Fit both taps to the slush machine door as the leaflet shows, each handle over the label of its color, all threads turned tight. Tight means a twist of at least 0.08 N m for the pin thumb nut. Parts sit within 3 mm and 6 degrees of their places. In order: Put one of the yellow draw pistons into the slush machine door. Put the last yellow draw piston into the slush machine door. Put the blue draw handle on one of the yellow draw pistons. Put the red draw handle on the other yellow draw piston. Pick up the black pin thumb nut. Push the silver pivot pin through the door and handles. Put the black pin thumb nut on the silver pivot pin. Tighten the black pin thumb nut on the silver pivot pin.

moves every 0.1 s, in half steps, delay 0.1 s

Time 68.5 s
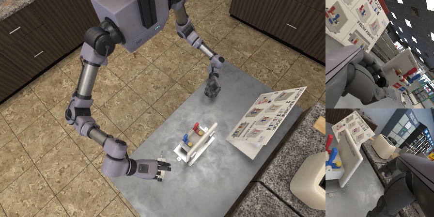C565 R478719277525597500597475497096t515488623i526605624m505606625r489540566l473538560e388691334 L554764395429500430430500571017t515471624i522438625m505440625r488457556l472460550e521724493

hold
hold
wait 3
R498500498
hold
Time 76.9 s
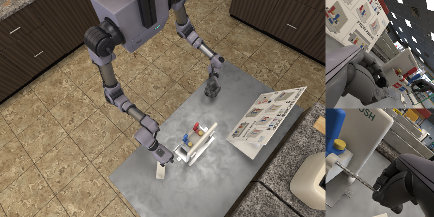C565 R490761295514599493576485436001t515538624i521554625m505554625r488543556l472540551e416726377 L554764395429500430430500571017t515471624i522438625m505441625r488457556l472460550e521724493

R506498500522500522500
R508498500522500522500
R510500500522500522500
R508500500516500518500
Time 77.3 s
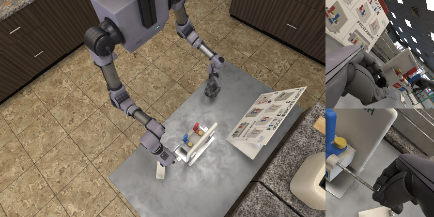C565 R491760296497599510576509436001t515538624i521554625m505554625r488543556l472540551e426725370 L554764395429500430430500571017t515471624i522438625m505441625r488457556l472460550e521724493

R502498498508500508500
hold
hold
hold
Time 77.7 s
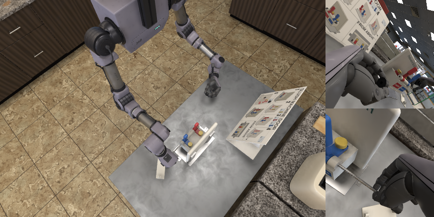C565 R491760296490598518575519437001t515538624i521554625m505554625r488543556l472540551e432723367 L554764395429500430430500571017t515471624i522438625m505441625r488457556l472460550e521724493

R504500504494500496500
R504500510488500490500
R506500516482500482500
R510500518478500476500
